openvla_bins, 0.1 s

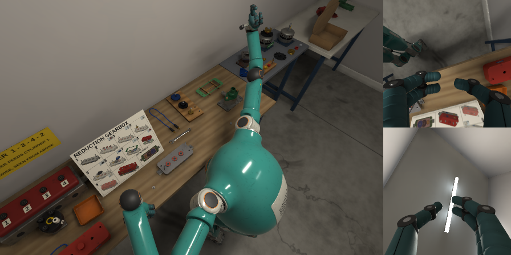R 322 -572 1100, -16 8 -98, 35 94 2, 17, tips 0 -18 146, 12 16 146, -12 16 146. L -212 385 947, -1 59 81, -93 29 -22, 22, tips 0 20 129, 12 -19 130, -12 -19 130. Base. Camera 1195, 2 -59 -81

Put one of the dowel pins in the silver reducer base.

128 125 132 123 147 133 36 128 128 128 128 128 128 128 128 128 128 128 128 128 128 128 45 128 128 128 128 128 128 128 128 128 128 128 128
